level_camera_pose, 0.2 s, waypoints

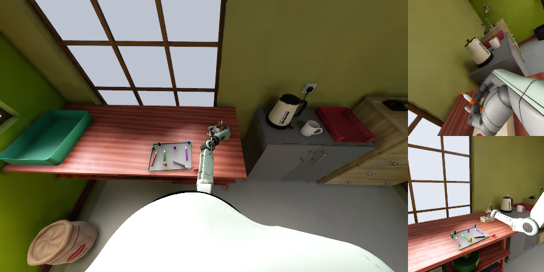R 127 742 681, -8 28 96, 99 11 5, 0, tips 22 41 129, 25 67 130, 8 53 82, -14 50 73. Camera 1650, 0 79 62, 100 0 0
R532685420492528596599511505000t500500500i500500500m500500500r500500500

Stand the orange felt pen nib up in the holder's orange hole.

R531685419493523597600506506000t500503499i501496498
